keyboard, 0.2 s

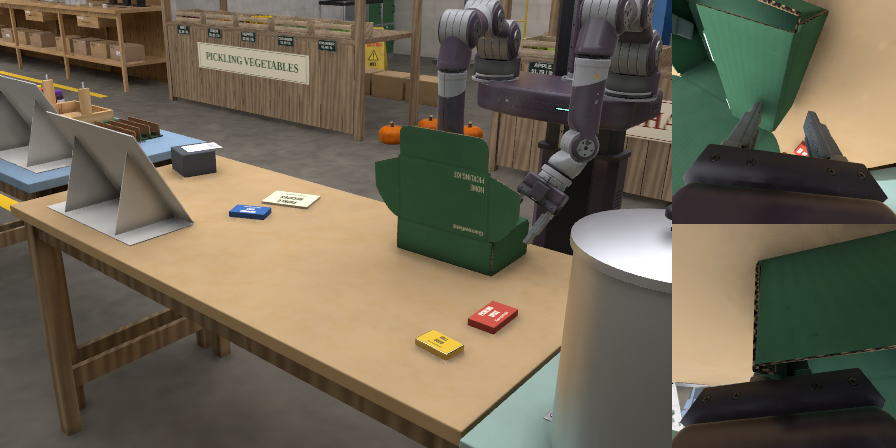R 198 629 1599, -37 83 -42, 76 1 -65, 13. L 391 569 1422, -56 83 -9, 70 41 -58, 59. Base. Camera 662, 0 36 93, 100 0 0

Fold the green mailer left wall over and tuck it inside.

R> x9 L> a11 r1 w11 k2 l3
